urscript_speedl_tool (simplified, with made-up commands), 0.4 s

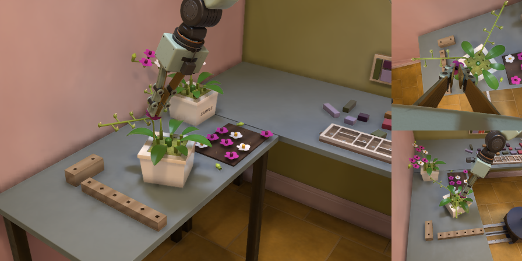R -117 631 1274, -40 91 10, 78 27 57, 11. Camera 921, 0 49 87, 100 -1 0

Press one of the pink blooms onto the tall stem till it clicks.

speedl(in_tool([-0.003, -0.009, 0.048, -0.04, 0.01, -0.02]), a=5)
rq_move(255)
